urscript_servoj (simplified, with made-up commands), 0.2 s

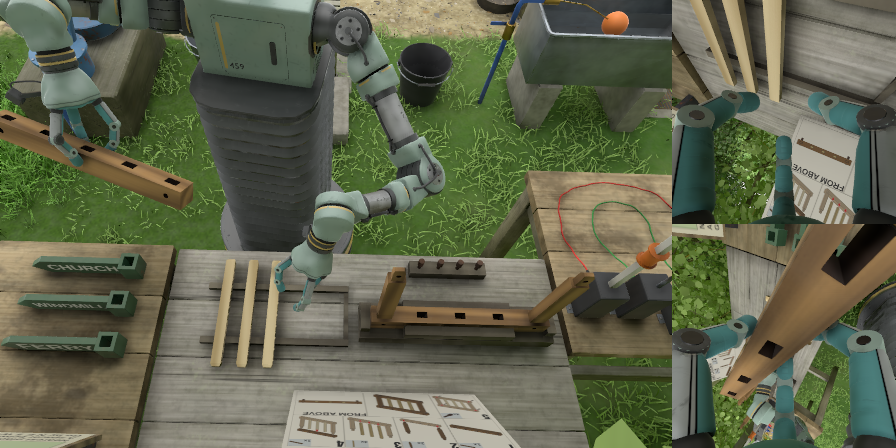R joints 120 56 -88 124 127 -98 -71, 462 -209 1170, 46 20 -87, -89 19 -42, 44, tips 0 -36 147, 23 14 145, -22 14 145. L joints 41 39 -39 110 81 -100 34, 559 191 878, 45 -27 -85, -60 61 -51, 53, tips 0 34 146, 30 -17 146, -30 -17 146. Torso joints 366. Base. Camera 930 322 1849, -51 -7 -86, -18 98 3
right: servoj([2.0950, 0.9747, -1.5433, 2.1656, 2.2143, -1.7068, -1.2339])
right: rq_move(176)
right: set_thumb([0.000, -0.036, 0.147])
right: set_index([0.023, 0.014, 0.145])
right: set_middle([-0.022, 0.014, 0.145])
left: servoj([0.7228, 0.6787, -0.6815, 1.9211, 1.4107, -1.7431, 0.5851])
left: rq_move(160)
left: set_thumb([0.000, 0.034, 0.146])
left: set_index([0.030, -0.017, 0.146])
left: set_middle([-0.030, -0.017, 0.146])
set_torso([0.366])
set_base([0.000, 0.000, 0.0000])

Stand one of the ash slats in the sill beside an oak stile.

right: servoj([2.0978, 0.9760, -1.5418, 2.1670, 2.2159, -1.7075, -1.2334])
right: rq_move(203)
right: set_thumb([0.000, -0.019, 0.141])
right: set_index([0.021, 0.002, 0.142])
right: set_middle([-0.021, 0.002, 0.142])
left: servoj([0.8851, 0.5115, -0.8814, 1.7190, 1.4416, -1.9482, 0.3699])
left: set_thumb([0.000, 0.035, 0.147])
left: set_index([0.029, -0.017, 0.147])
left: set_middle([-0.029, -0.017, 0.147])
set_base([0.000, 0.000, -0.0001])
